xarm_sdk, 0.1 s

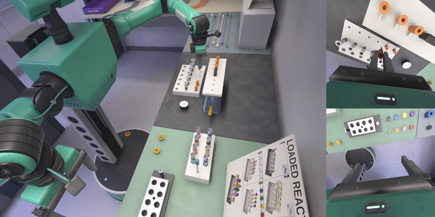R 381 -479 321, 0 0 -100, 0 -100 0, 110. L 545 281 155, 0 0 -100, 30 -95 0, 14. Base. Camera 680 -546 748, -30 61 -74, 95 28 -15
right.set_servo_cartesian([381.3, -479.4, 320.8, -179.9, 0.1, 0.0])
right.set_gripper_position(850)
left.set_servo_cartesian([544.9, 280.5, 155.4, 179.8, 0.0, 17.3])
left.set_gripper_position(106)
base.move(0.0, 0.0, 0.0)

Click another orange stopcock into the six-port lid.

right.set_servo_cartesian([381.2, -479.5, 320.9, -179.8, 0.1, 0.0])
left.set_servo_cartesian([551.2, 272.6, 169.2, 179.9, 0.0, 33.2])
left.set_gripper_position(0)
